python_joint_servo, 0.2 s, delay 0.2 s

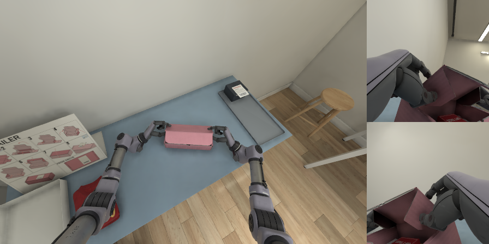R joints 20 10 59 122 -65 -63, 569 -92 115, 15 97 -19, 73 2 69, 12, tips 14 27 124, 22 64 126, 5 43 69, -11 41 61, -27 38 56. L joints 16 15 62 128 -63 -64, 559 138 113, 21 -96 -19, -73 -3 -68, 12, tips 15 -27 125, 22 -65 126, 5 -43 74, -11 -40 66, -27 -38 60. Torso joints 578. Base. Camera 226 9 794, 49 7 -87, 14 -99 0
right.servo_j([0.355, 0.167, 1.024, 2.124, -1.132, -1.101])
right.gripper.move(0.012)
right.move_thumb(0.014, 0.027, 0.124)
right.move_index(0.022, 0.064, 0.126)
right.move_middle(0.005, 0.043, 0.069)
right.move_ring(-0.011, 0.041, 0.061)
right.move_little(-0.027, 0.038, 0.056)
left.servo_j([0.286, 0.254, 1.087, 2.226, -1.093, -1.112])
left.gripper.move(0.012)
left.move_thumb(0.015, -0.027, 0.125)
left.move_index(0.022, -0.065, 0.126)
left.move_middle(0.005, -0.043, 0.074)
left.move_ring(-0.011, -0.040, 0.066)
left.move_little(-0.027, -0.038, 0.060)
torso.move(0.578)
base.move(0.000, 0.000, 0.000)

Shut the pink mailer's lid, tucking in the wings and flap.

right.servo_j([0.358, 0.165, 1.015, 2.121, -1.134, -1.103])
right.gripper.move(0.009)
right.move_thumb(0.015, 0.028, 0.125)
right.move_index(0.022, 0.058, 0.125)
right.move_middle(0.005, 0.044, 0.071)
right.move_ring(-0.012, 0.040, 0.062)
right.move_little(-0.027, 0.038, 0.057)
left.servo_j([0.286, 0.254, 1.095, 2.223, -1.088, -1.105])
left.gripper.move(0.018)
left.move_thumb(0.015, -0.022, 0.125)
left.move_index(0.022, -0.071, 0.126)
left.move_middle(0.005, -0.044, 0.075)
left.move_ring(-0.011, -0.040, 0.067)
